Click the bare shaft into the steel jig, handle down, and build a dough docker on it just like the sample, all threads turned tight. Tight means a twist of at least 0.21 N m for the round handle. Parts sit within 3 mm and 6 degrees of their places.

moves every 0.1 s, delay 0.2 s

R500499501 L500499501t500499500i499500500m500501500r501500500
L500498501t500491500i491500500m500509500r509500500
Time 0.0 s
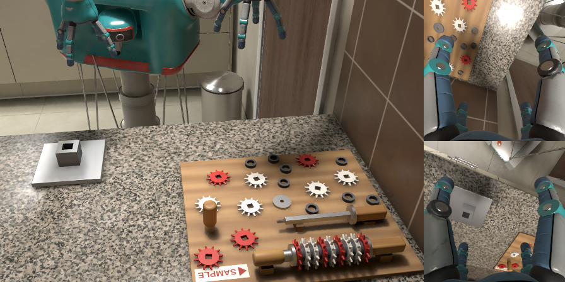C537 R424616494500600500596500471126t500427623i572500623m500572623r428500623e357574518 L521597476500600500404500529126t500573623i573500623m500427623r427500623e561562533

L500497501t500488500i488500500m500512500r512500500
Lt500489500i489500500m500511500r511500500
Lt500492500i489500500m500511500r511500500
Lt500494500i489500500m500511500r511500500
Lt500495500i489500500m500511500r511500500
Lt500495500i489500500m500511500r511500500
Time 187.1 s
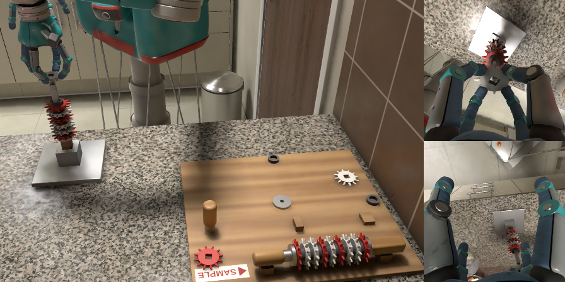C537 R393603513500600500571500429126t500427623i572500623m500572623r428500623e346575561 L414614458501600502486502401034t500523623i524500623m500476623r476500623e485570453

L501504501i480501491r519501492
L501502501i480501491r519501492
L501502501i480501491r519501492
Li480501491r519501492
Li480501491r519501492
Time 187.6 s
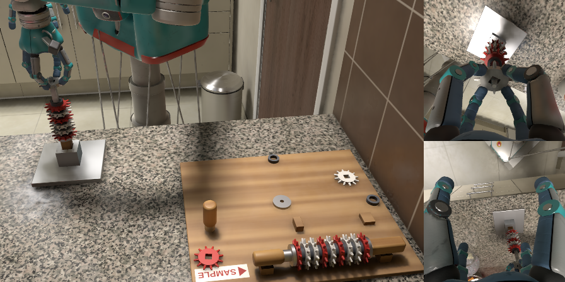C537 R393603513500600500571500429126t500427623i572500623m500572623r428500623e346575561 L414618458501600502486502401034t500523623i524500623m500476623r476500623e485572452

Li480501491m500520491r519501492
Li480501491r519501492
L501500500i480501491r519501492
L501510501i480501491r519501492
L501521501t500488495i484501494m500516494r514501494
L501522501t500496498i495500498m500506498r505500498
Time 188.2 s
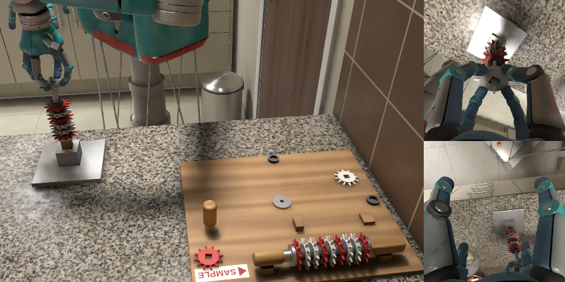C537 R393603513500600500571500429126t500427623i572500623m500572623r428500623e346575561 L414619458500600502486502401034t500523623i524500623m500476623r476500623e485572452

L501516501t500501500i501500500m500499500r499500500
L501507501t500502500i502500500m500498500r498500500
L501501501t500503500i503500500m500497500r497500500
Lt500504500i504500500m500496500r496500500
Lt500507500i506500500m500494500r494500500
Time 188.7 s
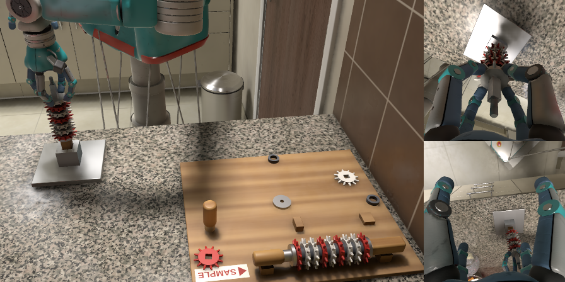C537 R393603512500600500571500429126t500427623i572500623m500572623r428500623e346575561 L414627458501600502486502401038t500526623i526500623m500474624r474500623e485576452

Lt500505500
Lr497500500
L500497501
L500486501
L500473500
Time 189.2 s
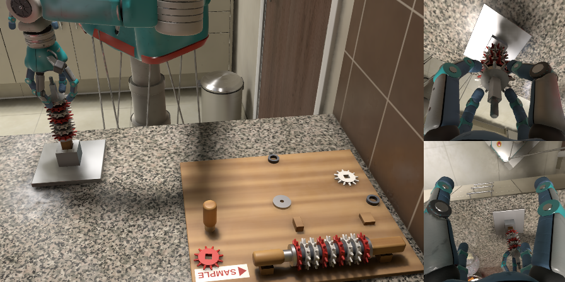C537 R393603512500600500571500429126t500427623i572500623m500572623r428500623e346575561 L414628458501600502486502401050t500532623i532500623m500468624r468500623e485576452

L501460499
L503455496t500495500i495500500m500505500r505500500
L511466483t500494500m500506500
L520484469t500494500i495500500m500506500r506500500
L527501461t500498499i498500499m500503499r502500499
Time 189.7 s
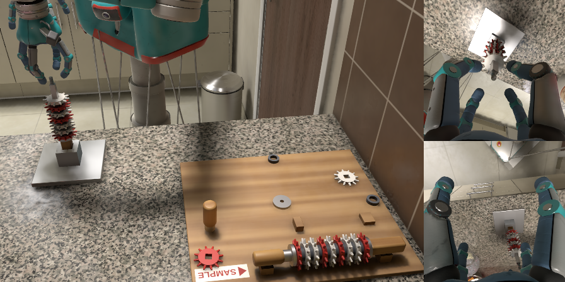C537 R392603513500600500571500429126t500427623i572500623m500572623r428500623e346575561 L415610456500600502486502401047t500530623i530500623m500470624r470500623e485570453

L529511459t500494498i492500497m500509497r508500497
L531515461t500498500i497500500m500502500r502500500
L534515463t500495499i494500498m500507498r507500498
L537514467t500492497i489500496m500512495r512500496
L539514469t500501501i501500501m500498501r499500501
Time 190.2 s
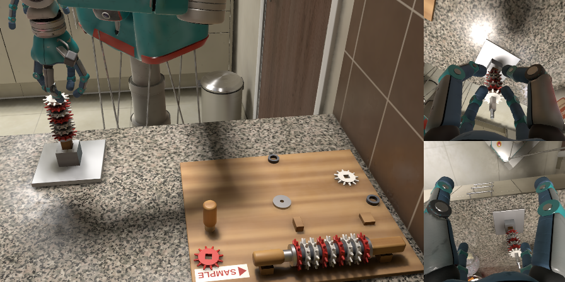C537 R392603512500600500571500429126t500427623i572500623m500572623r428500623e346575561 L430614435500600502486502401032t500523622i523500622m500477622r477500622e497572453

L542515472r495500502
L544515476499501500500
L546514480m500496501e529497511
L548513484t500501500
L549513488
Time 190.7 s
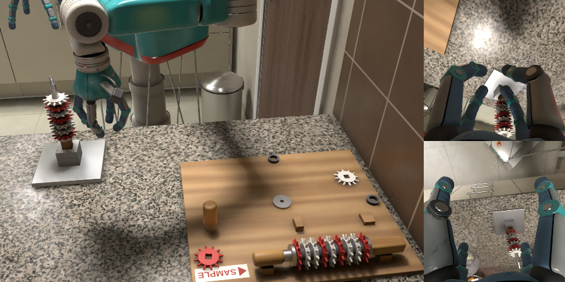C537 R393603512500600500571500429126t500427623i572500623m500572623r428500623e346575561 L452623419500600502485502401033t500523623i523500623m500477623r477500623e511574456

L549514492
L551514497
L551513501
L550513506
L550514510
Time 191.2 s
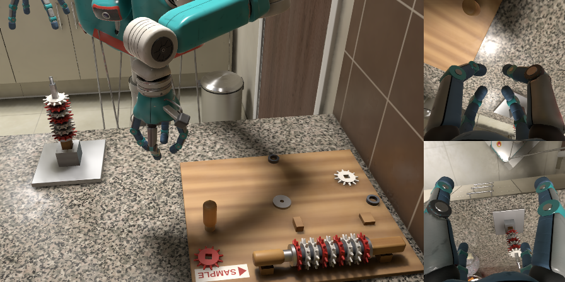C537 R393603512500600500571500429126t500427623i572500623m500572623r428500623e346575561 L479631414500600501485501401035t500524623i524500623m500476623r476500623e527572464

L549514515
L548513519
L545513523
L543513526500501500500
L541514530e516488529
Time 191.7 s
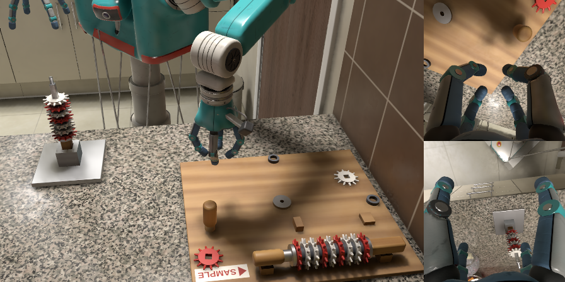C537 R393603513500600500571500429126t500427623i572500623m500572623r428500623e346575561 L508640423500600501485501401035t500524623i524500623m500476623r476500623e542563481

L539514533
L535514536
L534514539500500500500
L530514541
L526515542
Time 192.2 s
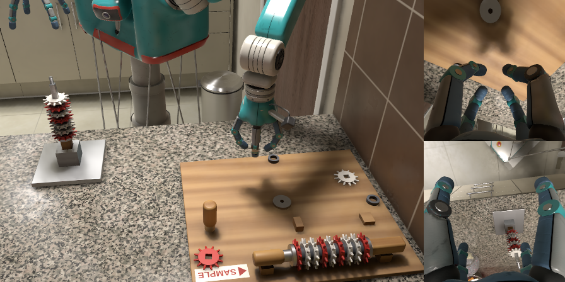C537 R393603513500600500571500429126t500427623i572500623m500572623r428500623e346575561 L527648439500600501484501401035t500524623i524500623m500476623r476500623e548557494

L521519536e504495518
L516522527
L509524516
L504523508
L502514503
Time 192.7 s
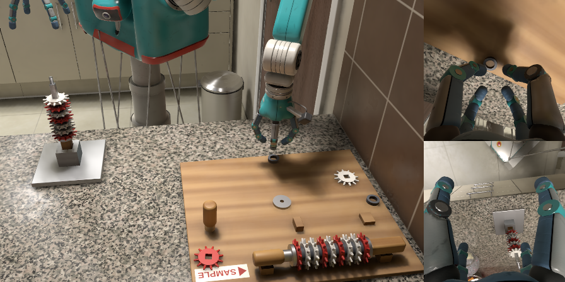C537 R393603513500600500571500429126t500427623i572500623m500572623r428500623e346576561 L539659457500600500484500401035t500524623i524500623m500476623r476500623e551553505

hold
hold
hold
hold
hold
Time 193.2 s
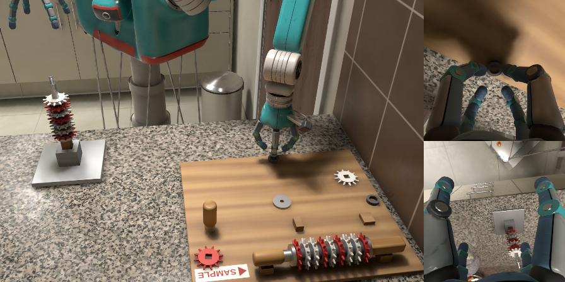C537 R393603513500600500571500429126t500427623i572500623m500572623r428500623e346575561 L539664458500600500484500401035t500524623i524500623m500476623r476500623e550554502

L499499500
L499499499
hold
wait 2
L501506502
L501513502499500501500
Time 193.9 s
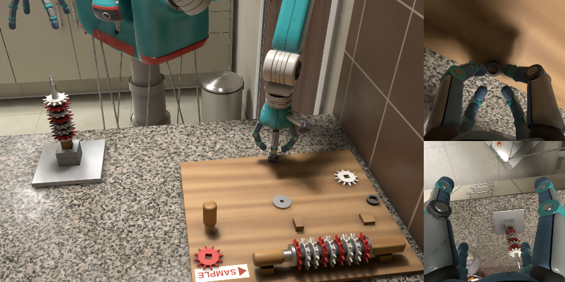C537 R393603513500600500571500429126t500427623i572500623m500572623r428500623e346575561 L539664458500600500484501401035t500524623i524500623m500476623r476500623e550554501

L502513501
L501511501
L501509502
L501508501
hold
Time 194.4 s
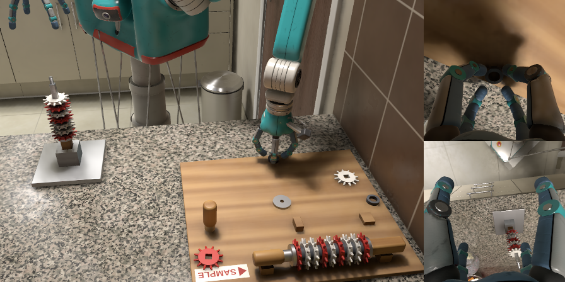C537 R393603513500600500571500429126t500427623i572500623m500572623r428500623e346575561 L539670458500600500484500401035t500524623i524500623m500476623r476500623e549556497

L500501500
hold
Lt500496500i497500500m500504500r503500500
Lt500492500i492500500m500509500r508500500
Lt500495498i492500497m500508497r507500497
Lt500496498i492500497m500509496r508500497
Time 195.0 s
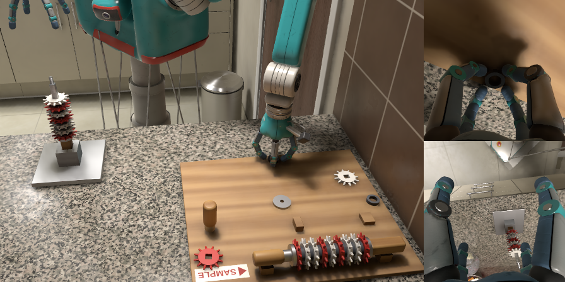C537 R393603513500600500571500429126t500427623i572500623m500572623r428500623e346575561 L539672458500600499484499401032t500522623i523500623m500477623r477500623e549557496

Lt500497497i494500496m500509494r506500496
Li493500497m500510495r507500497
Lt500496498i492500496m500511495r508500496
Li491500496m500512495r509500496
Lt500496498i490500495m500514494r510500495
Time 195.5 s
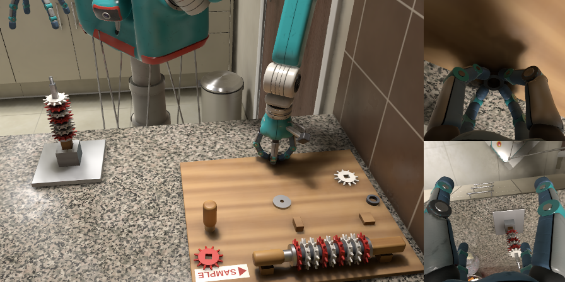C537 R393603513500600500571500429126t500427623i572500623m500572623r428500623e346575561 L539673459500600500484500401024t500517621i517500621m500480622r482500621e549557495

Lt500495498i489500495m500515493r511500495
Lt500494497i488500494m500515492r513500494
L499496497i487500493m500516492r514500493
L499485497t500494497i486500493m500517492
L497472496499501500500m500516492
L487464497500502500500t500493497m500513494e504489523
L474461494500503500500e503491518
